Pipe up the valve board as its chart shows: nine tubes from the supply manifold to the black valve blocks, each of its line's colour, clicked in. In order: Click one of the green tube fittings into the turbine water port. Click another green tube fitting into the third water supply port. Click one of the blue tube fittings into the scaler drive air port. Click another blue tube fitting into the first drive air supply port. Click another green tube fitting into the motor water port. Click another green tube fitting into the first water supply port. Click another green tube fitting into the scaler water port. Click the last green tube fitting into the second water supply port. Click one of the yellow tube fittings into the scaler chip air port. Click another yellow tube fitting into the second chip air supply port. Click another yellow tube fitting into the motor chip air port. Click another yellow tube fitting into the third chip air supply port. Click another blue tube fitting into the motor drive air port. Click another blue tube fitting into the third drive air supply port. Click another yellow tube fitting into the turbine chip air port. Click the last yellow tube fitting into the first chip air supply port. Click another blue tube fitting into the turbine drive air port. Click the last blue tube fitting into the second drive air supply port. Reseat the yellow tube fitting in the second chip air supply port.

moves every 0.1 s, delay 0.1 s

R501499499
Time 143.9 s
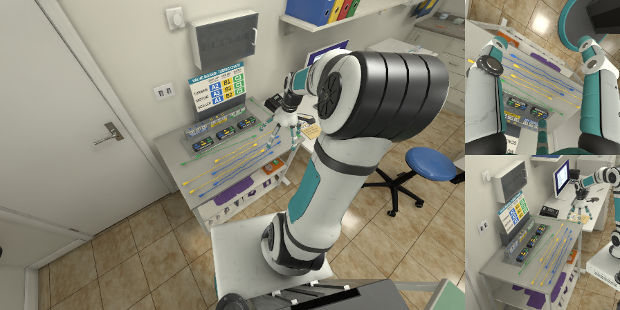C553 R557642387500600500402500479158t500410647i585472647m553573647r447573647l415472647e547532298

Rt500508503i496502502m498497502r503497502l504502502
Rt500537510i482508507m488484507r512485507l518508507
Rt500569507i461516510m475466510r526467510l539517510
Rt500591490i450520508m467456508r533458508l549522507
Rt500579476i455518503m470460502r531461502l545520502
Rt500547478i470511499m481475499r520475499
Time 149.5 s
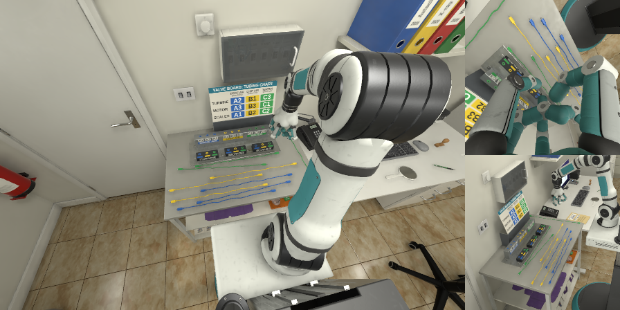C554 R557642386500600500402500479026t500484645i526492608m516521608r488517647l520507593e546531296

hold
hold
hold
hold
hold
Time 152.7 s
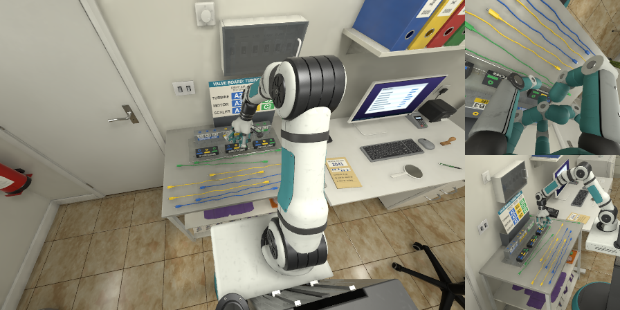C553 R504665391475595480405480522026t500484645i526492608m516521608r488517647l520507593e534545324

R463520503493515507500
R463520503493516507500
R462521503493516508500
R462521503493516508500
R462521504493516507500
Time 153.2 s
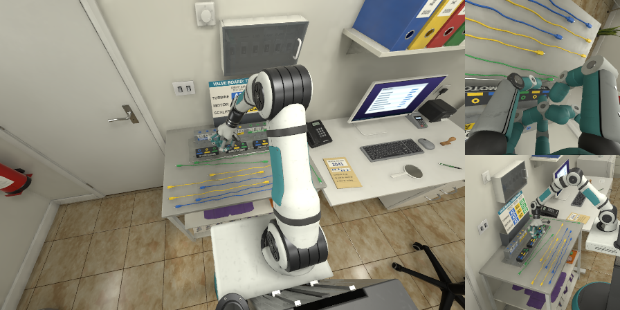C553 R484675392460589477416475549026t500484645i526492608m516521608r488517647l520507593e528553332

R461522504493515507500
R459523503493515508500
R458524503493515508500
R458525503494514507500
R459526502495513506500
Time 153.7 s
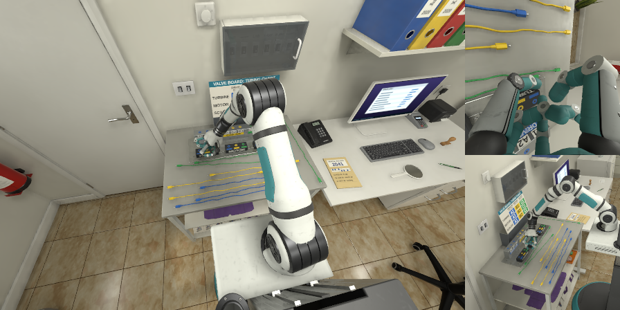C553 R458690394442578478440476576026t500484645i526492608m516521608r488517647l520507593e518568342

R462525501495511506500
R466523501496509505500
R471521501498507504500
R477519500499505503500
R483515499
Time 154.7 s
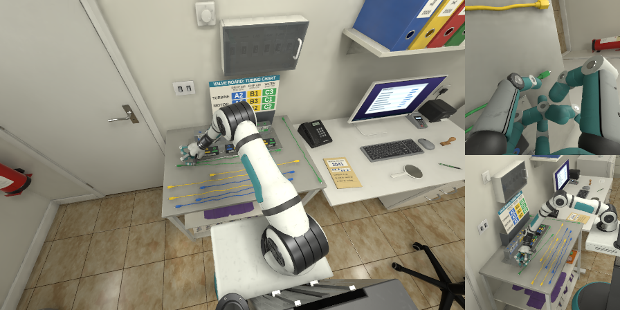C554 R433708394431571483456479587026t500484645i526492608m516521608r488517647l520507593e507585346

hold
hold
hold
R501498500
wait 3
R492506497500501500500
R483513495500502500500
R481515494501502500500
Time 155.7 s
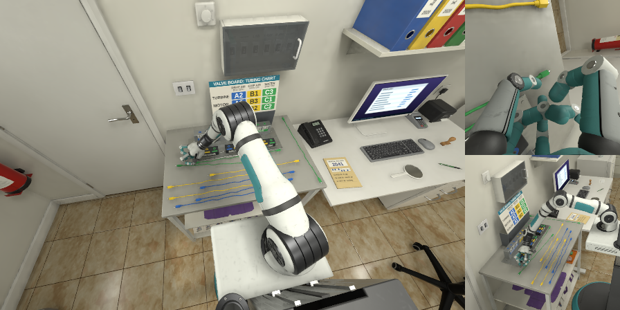C553 R430710394431571484457479588026t500484645i526492608m516521608r488517647l520507593e504588346

R482512495501502500500
R486510496
R489508497
R494505498
R497503498
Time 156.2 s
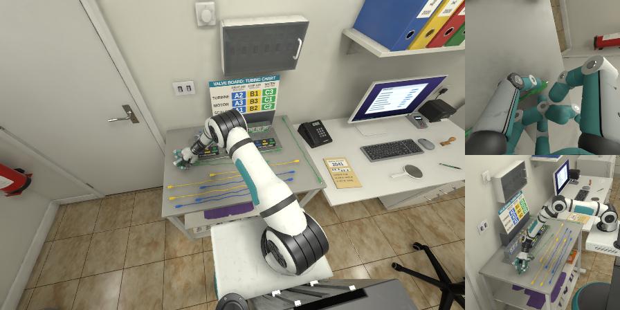C553 R422716392431571485459478589026t500484645i526492608m516521608r488517647l520507593e500593345

hold
R500499499
hold
hold
Rt500509500r505493500
Rt500513499r508489495
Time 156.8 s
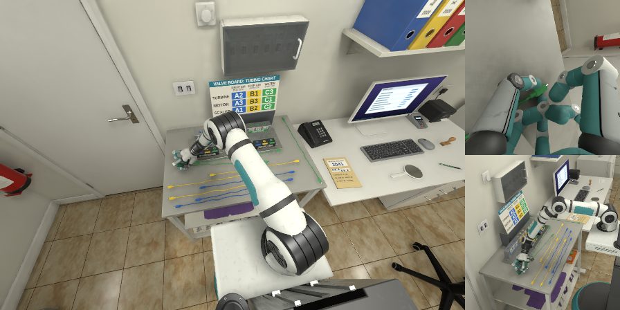C553 R421717392431571486459478589025t500485645i526492608m516521608r488516647l520507593e499594345

R501499499t500511499r509488494
Rt500508498r510486491
Rt500513492r509485489
Rt500517489r508484489
hold
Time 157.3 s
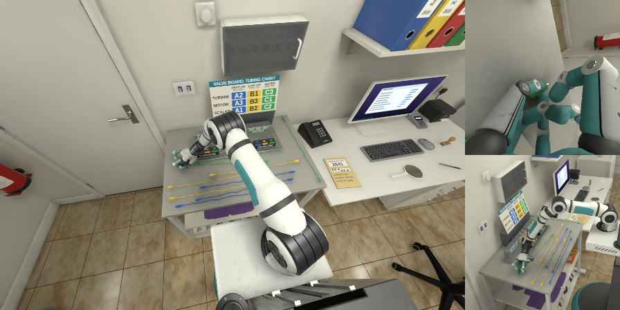C553 R421717392431571486459478589015t500493646i526492608m516521608r494511646l520507593e499594345

Rt500517488
hold
Rt500515489
hold
hold
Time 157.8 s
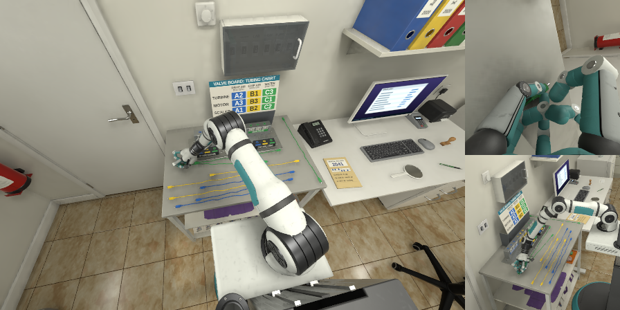C553 R421717392431571486459478589014t500495645i526492608m516521608r495513646l520507593e499594345

R502490500502499500500
R502481500504498499500
R504476500508495498500
R506476500513492496500
R508478501515492494500
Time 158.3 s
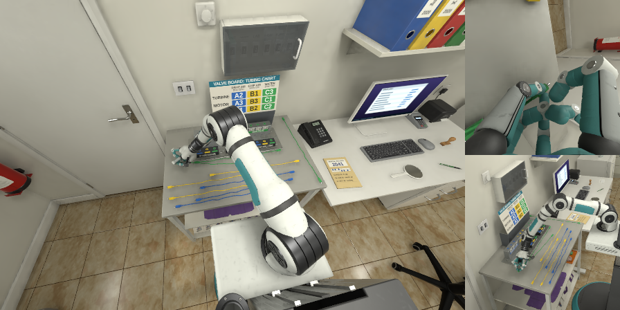C554 R422708392434575490452469582014t500496645i526492608m516521608r495513646l520507593e500584342

R510480502514492494500
R512483503514491494500
R514485503514491493500
R514487503514492493500
R514489503514492493500
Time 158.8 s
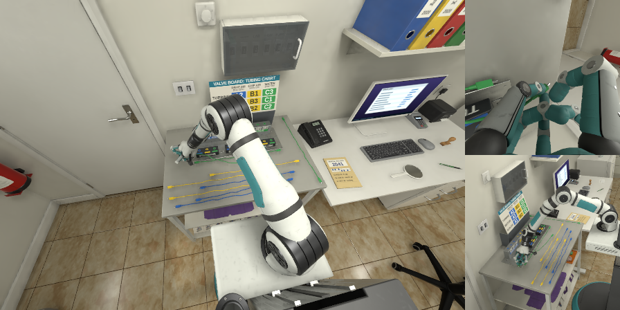C553 R428700395443582501437456564014t500496645i526492608m516521608r495513646l520507593e502574337

R515491503514491492500
R515493504514491492500
R515493504514491492500
R515494503514491492500
R515495503513492492500
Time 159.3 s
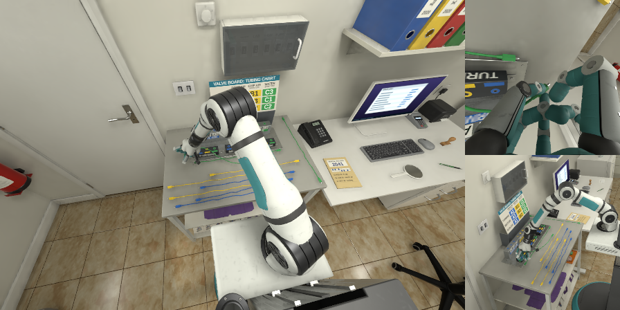C553 R436697398454587515422452539014t500496645i526492608m516521608r495513646l520507593e503566333

R516495503513492492500
R516496503513491492500
R516496504513491491500
R516497504513492491500
R516496503513492491500
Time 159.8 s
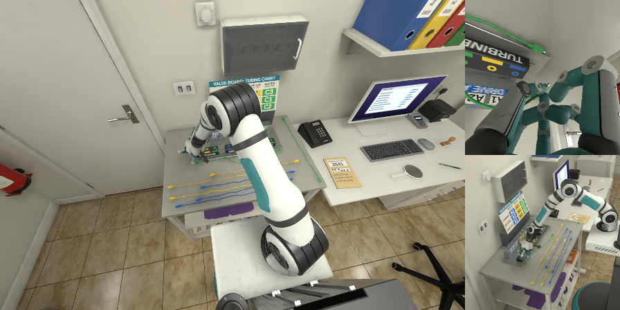C553 R444695401464588530410458514014t500496645i526492608m516521608r495513646l520507593e504561329

R517497503513491491500
R517498503513491491500
R518498504513492491500
R519498504512492491500
R520498504512492490500
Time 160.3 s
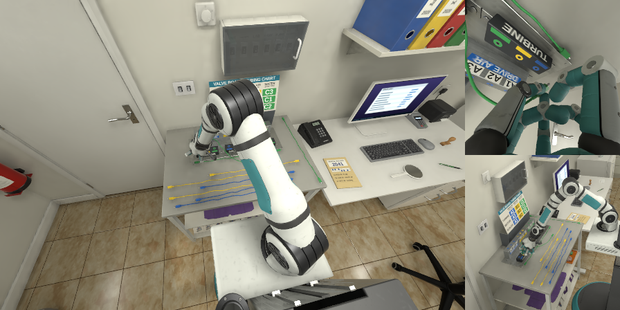C553 R453693404472584546404474489014t500496645i526492608m516521608r495513646l520507593e505558327

R520498506513492490500
R520499507513493490500
R520500507512493489500
R521502509512493489500
R521506511512494489500
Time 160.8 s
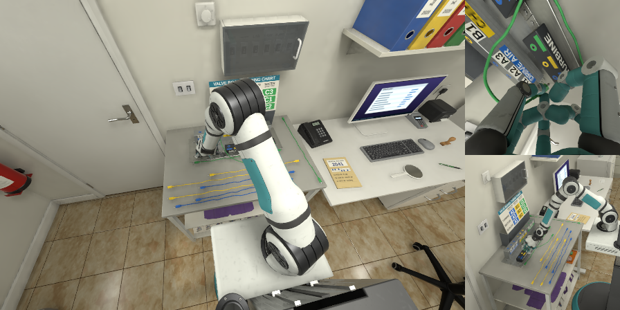C553 R463693409479576562404498471014t500496645i526492608m516521608r495513646l520507593e506558327

R518511514512494489500
R514514514511494490500
R509515512507497494500
R504513508
R502507504501500499500
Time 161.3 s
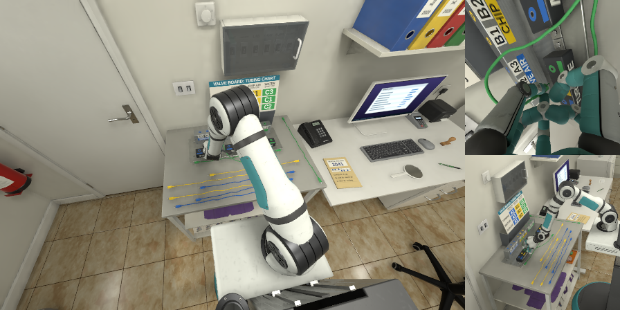C553 R470700417485567572409518464014t500496645i526492608m516521608r495513646l520507593e505565333

hold
R501499499
hold
R502500500501501501500
R508502500506502504500
R513505499509503506500
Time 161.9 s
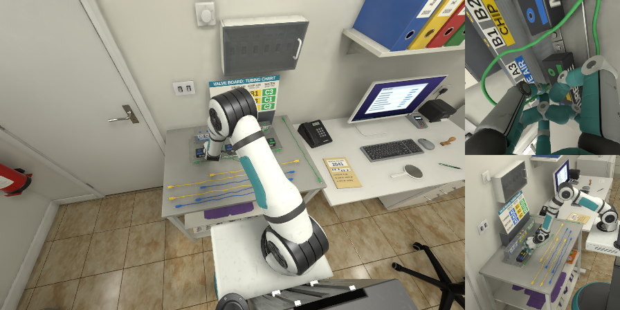C553 R471701418485565574408519465014t500496645i526492608m516521608r495513646l520507593e504569335

R511506499507502504500
R506503500
R503503500
R502503499
R501503499
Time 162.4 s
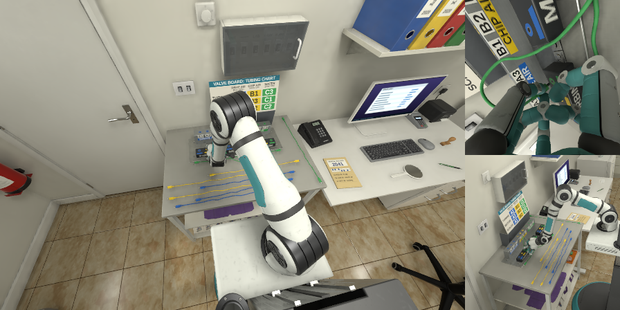C553 R475704418484558579407517468014t500496645i526492608m516521608r495513646l520507593e504572338

R500503500
R501502500
hold
R501500499
hold
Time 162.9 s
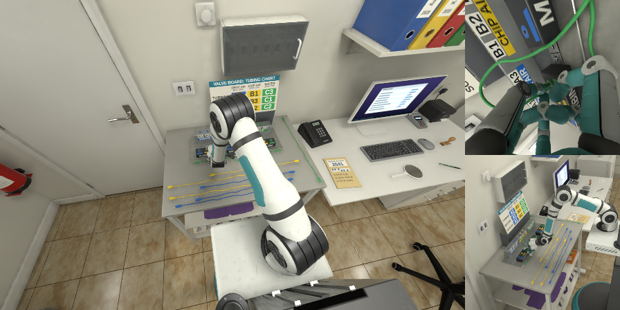C553 R474706418484558580407517469014t500496645i526492608m516521608r495513646l520507593e503573339

R501500499500501500500
R500502499500504500500
R498504499500508499500
R498506499500510498500
R498506499500509497500
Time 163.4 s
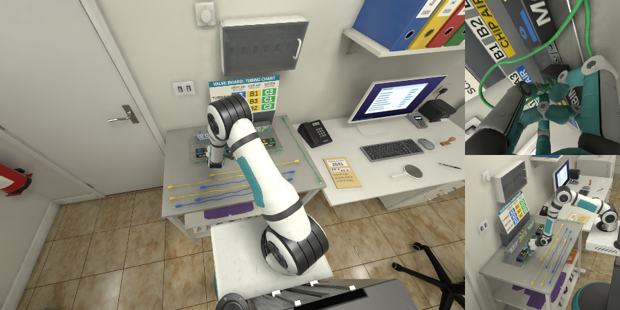C553 R474706418491558581404518476014t500496645i526492608m516521608r495513646l520507593e499575337

R500506499500501497500
R502506499499491498500
R504506500499487498500t500503497
R504507501499486498500t500506494
R503506501499486499500
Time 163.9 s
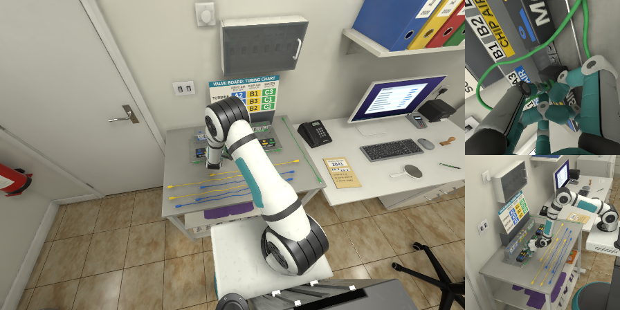C553 R474708418487558581408522469015t500493645i526492608m516521608r492510645l520507593e502576340

R503505500499488499500t500512491
R502505499499497499500t500518487
R500505499500508499500t500523483
R498505498500513499500
R498505498499512499500
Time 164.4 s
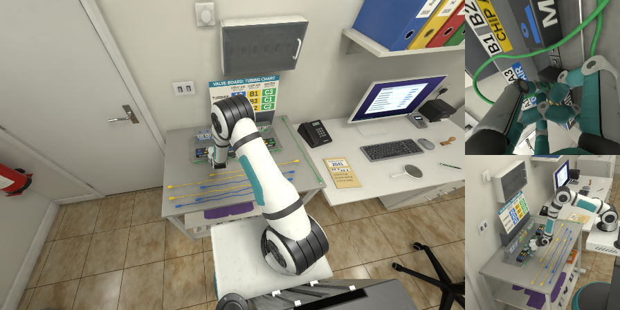C553 R474708419484557581409524465015t500493645i526492608m516521608r491509645l520507593e501577339

R499505498498508500500t500506498
R501503499499503500500t500510495
Rt500514492
Rt500518488
R501502500t500521485
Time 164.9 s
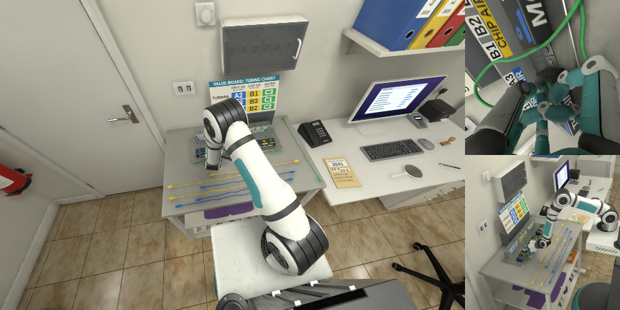C553 R473709418492558581407524474015t500494646i526492608m516521608r492510645l520507593e499577338

R501500500499500502500
R502498500499500503500
R502497500499500503500
R501496499499500503500
hold
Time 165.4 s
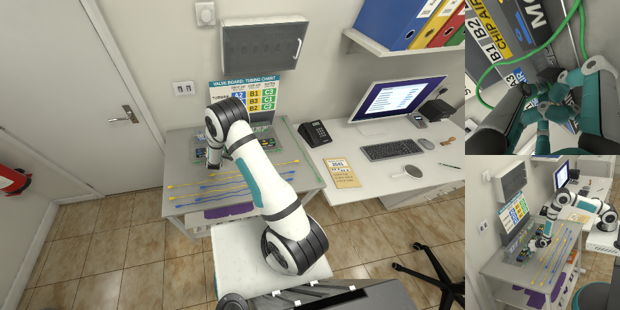C553 R474708418490558581406520474014t500496645i526492608m516521608r493512646l520507593e500576338

hold
Rt500490505r499499498
Rt500484503r495507500
Rt500484503
Rt500484502r495508500
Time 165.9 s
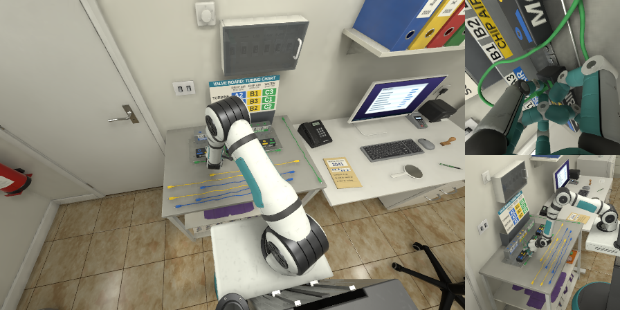C553 R474708418490558580406520474026t500483648i526492608m516521608r490516645l520507593e500576338

Rt500494499r497503501
Rt500502498r499499501
Rt500506497r500497501
Rt500506498
Rt500503499
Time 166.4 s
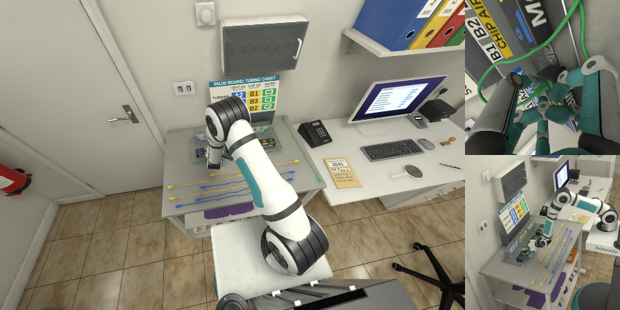C553 R474708418490559580406520474029t500481646i526492608m516521608r488518646l520507593e500576338

hold
R501499500
hold
R502498498
R503495492499499499500
R505490485497497499500
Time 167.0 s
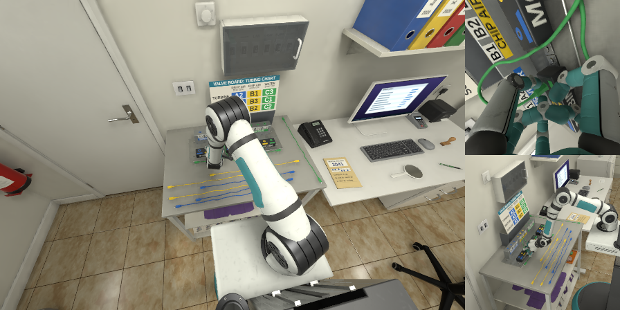C553 R474708417490559580406520473027t500483646i526492608m516521608r488517646l520507593e501574337

R509486480493493498500
R514485478490490496500
R517486480488488495500
R519488482488488495500
R521490485488488494500
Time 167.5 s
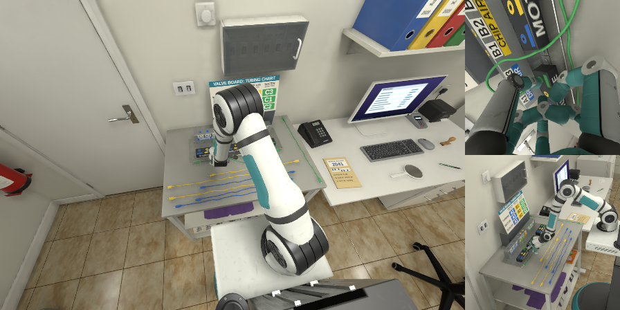C553 R479702408483570569412520457027t500483646i526492608m516521608r488517646l520507593e508563333

R522492488489488492500
R523494491490488491500
R522495493491488491500
R522496495491488491500
R521497497492488490500
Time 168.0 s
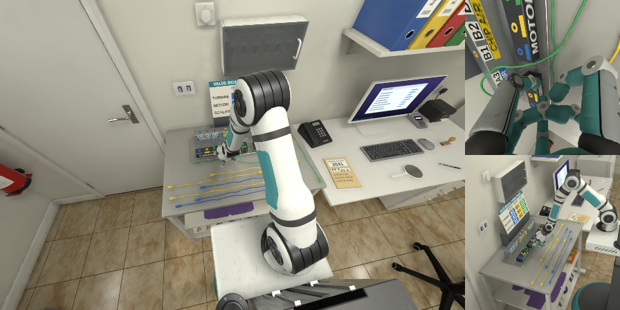C553 R492699401481586548430522433027t500483646i526492608m516521608r488517646l520507593e521553330

R520497498493488489500
R519498498493488489500
R519499499494488489500
R518499500494488488500
R517499499494489488500
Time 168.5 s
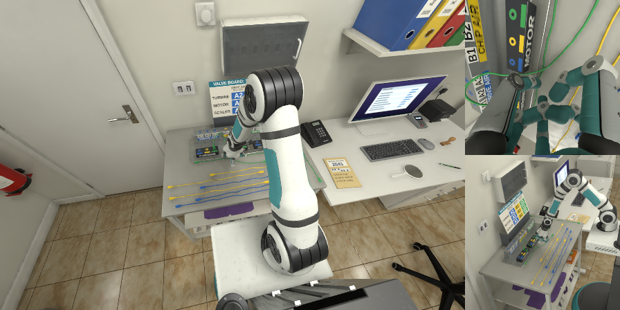C553 R501698400489593534450525417027t500483646i526492608m516521608r488517646l520507593e524552330

R517499499495489488500
R516499499495488488500
R515499500495488487500
R515499499495489487500
R515499500496489488500
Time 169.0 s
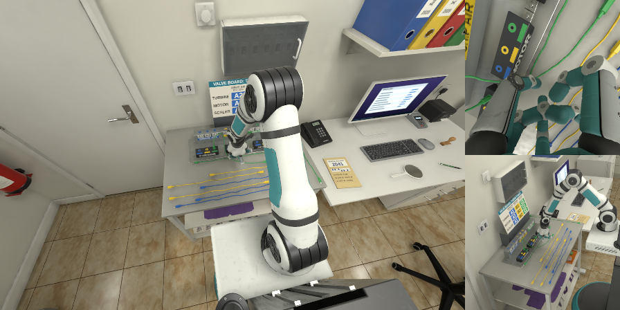C553 R511698399508597523479524405027t500483646i526492608m516521608r488517646l520507593e524553331

R515499499496489487500
R514500499495489487500
R513500499495489487500
R514500499495489487500
R514500499495490487500
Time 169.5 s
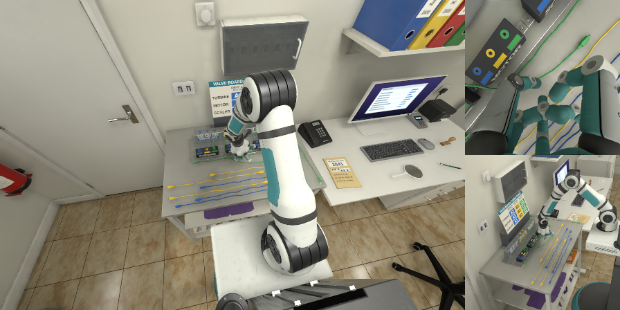C553 R518699399525595519503519402027t500483646i526492608m516521608r488517646l520507593e522555333

R515502499495490487500
R515502499495490487500
R515502499495490486500
R515503499495490486500
R515504499495490487500
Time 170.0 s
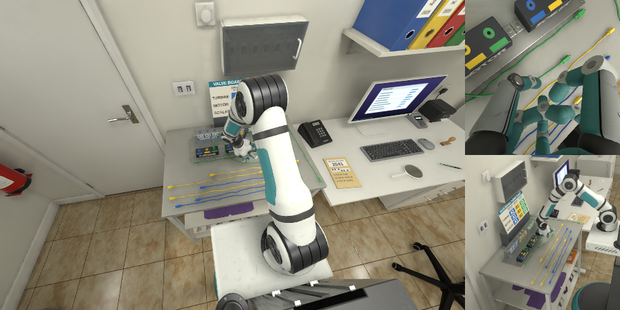C553 R527699399545588517526505403027t500483646i526492608m516521608r488517646l520507593e519560336

R516505499494490487500
R517507500494491486500
R517509500494491486500
R517511500494492487500
R515512501496496491500
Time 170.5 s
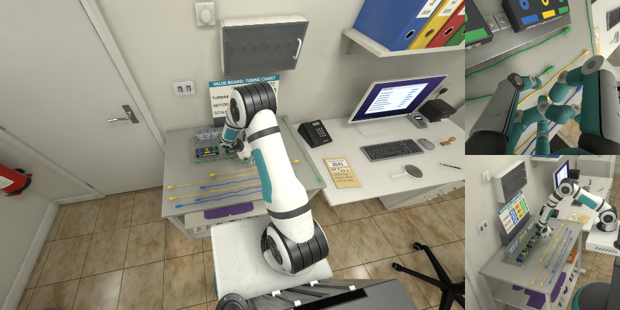C553 R537704400565574518543484411027t500483646i526492608m516521608r488517646l520507593e515570342

R512511501498499496500
R507506500499500499500
hold
hold
hold
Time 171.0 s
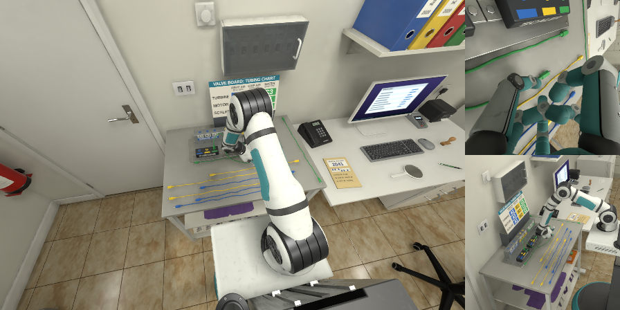C553 R540707400569571517544478413027t500483646i526492608m516521608r488517646l520507593e516573344

R510507500500498500500
R519514501500497500500
R521515501500496500500
R519513502500496500500
R515511501
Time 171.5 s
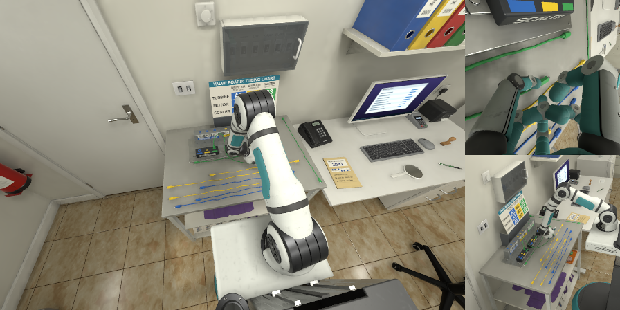C553 R548714401568571520548478415027t500483646i526492608m516521608r488517646l520507593e519577348

R512509502
R509506502
R506503501
R503500500
hold
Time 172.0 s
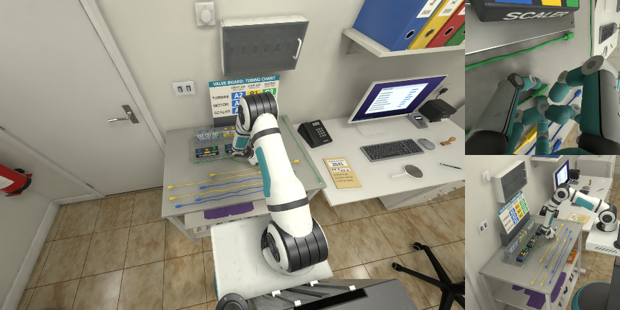C554 R552717402568571520548478415027t500483646i526492608m516521608r488517646l520507593e521580350

hold
Rt500510499r505493500
Rt500513498r507489496
Rr508489495
Rt500507498r509487492
Rt500512493r509486490
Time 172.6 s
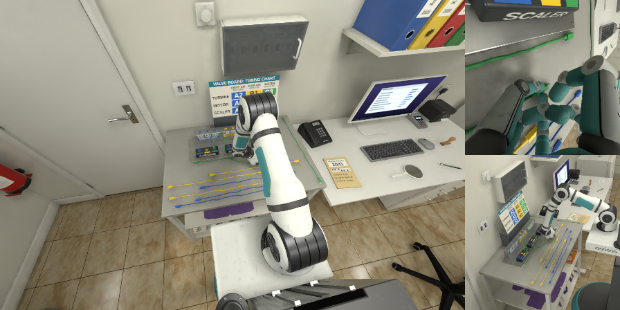C553 R552717402568571520549478415016t500492646i526492608m516521608r493511646l520507593e521580350

Rt500518487r508485489
Rt500520486
Rt500520485
Rt500520485
hold
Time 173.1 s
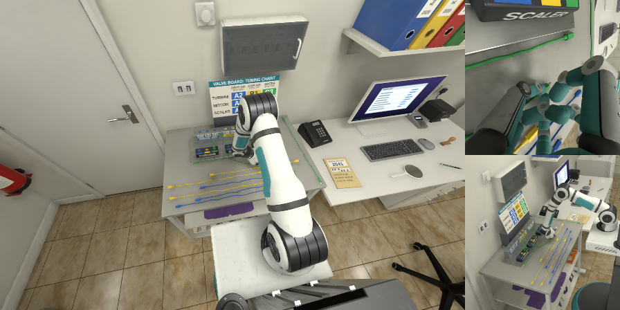C553 R552717402568571520549478415014t500497644i526492608m516521608r495514646l520507593e521579350

hold
R502491500502500501500
R502481500504501503500
R502474501506504507500
R502471502508506511500
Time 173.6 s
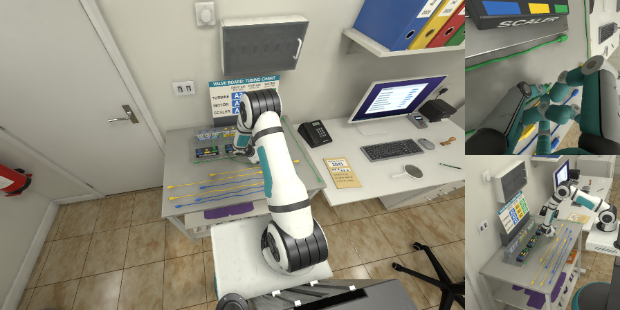C554 R552710403564573523547485413014t500497644i526492608m516521608r495515646l520507593e524572346

R503472504509507512500
R503474505510508512500
R503476507510508513500
R503477508510508513500
R503479509510508512500
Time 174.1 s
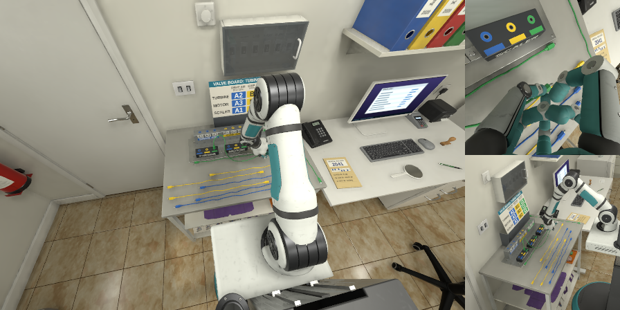C553 R553698406551581528536509407014t500498644i526492608m516521608r496515646l520507593e530560339

R503481509510508512500
R503482510510508513500
R503483511510509513500
R503484512510509513500
R503485512509508513500
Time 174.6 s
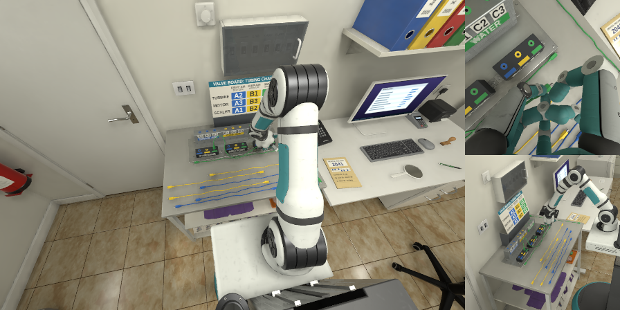C553 R553687413534586538513536407014t500498643i526492608m516521608r496516646l520507593e538550331

R503486513509508513500
R503487514509508513500
R503487515509508513500
R503488515509508513500
R503489515508508513500
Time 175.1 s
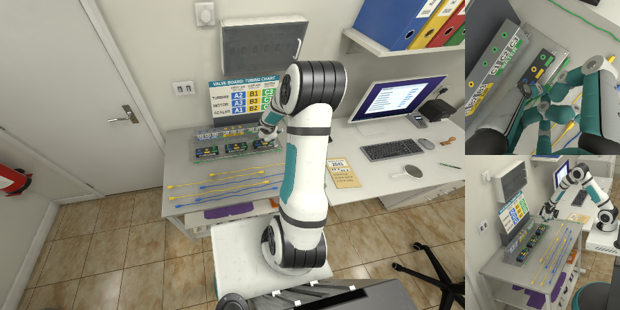C553 R554681421521586547491549414014t500498643i526492608m516521608r496516646l520507593e542548328

R503490516508508514500
R503491517508508514500
R503491517508508514500
R503491518507508514500
R503493518507508515500
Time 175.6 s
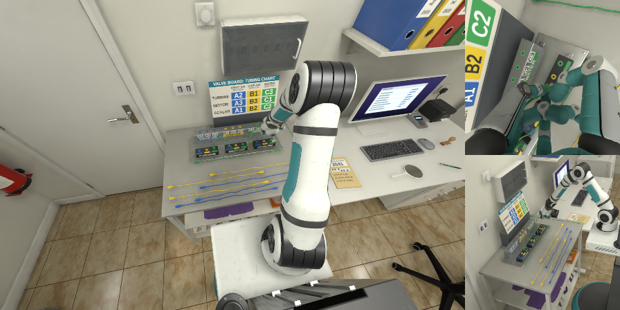C553 R554676432505582558461555426014t500498643i526492608m516521608r496516646l520507593e547548329

R503493520507507515500
R503494521506507515500
R503495522505507516500
R502498523505506516500
R502501524505506516500
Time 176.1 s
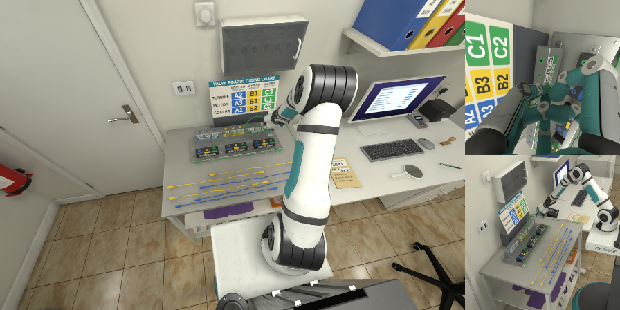C553 R555674445490574566436546438014t500498643i526492608m516521608r496516646l520507593e552553334

R502505525505506516500
R501510525504506516500
R500516523502505517500
R499520520501504516500
R499522515501504513500
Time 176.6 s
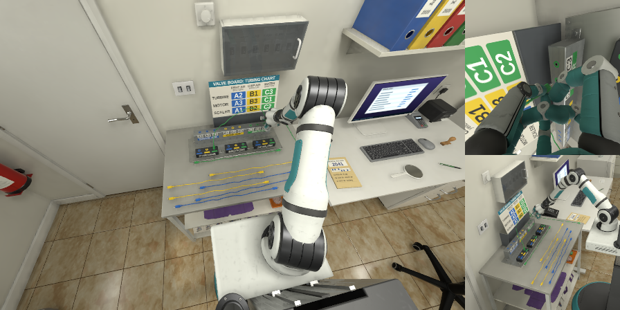C554 R554680457477567571420528447014t500498643i526492608m516521608r496516646l520507593e556563342

R498519510500502508500
R498515506
R499508502500500501500
hold
hold
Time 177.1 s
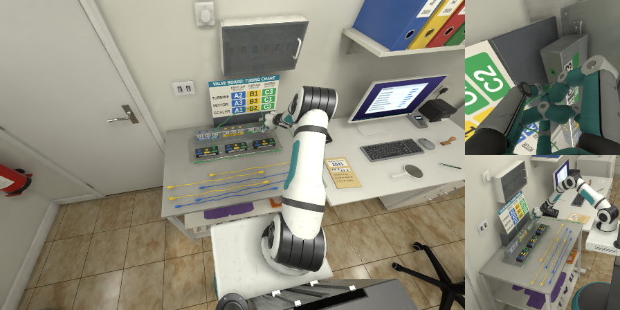C554 R553688462471564571416519449014t500498643i526492608m516521608r496516646l520507593e558573348

hold
hold
hold
hold
R499499499
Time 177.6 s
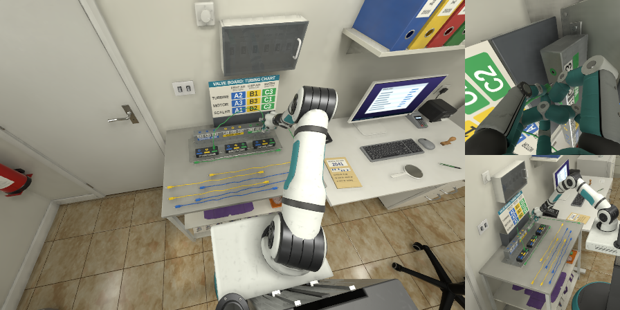C554 R553688462472564571416519449014t500498643i526492608m516521608r496516646l520507593e558573348

hold
hold
hold
hold
R503501499505501503500
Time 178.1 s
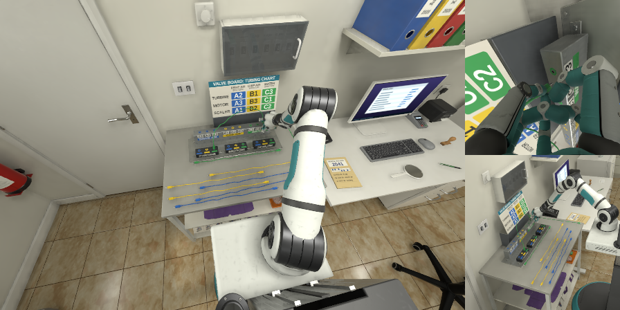C554 R553688462472564571416519449014t500498643i526492608m516521608r496516646l520507593e558573348

R507503500510502506500
R509504500511502507500
R509503500511502507500
R507504500507502504500
R504503501
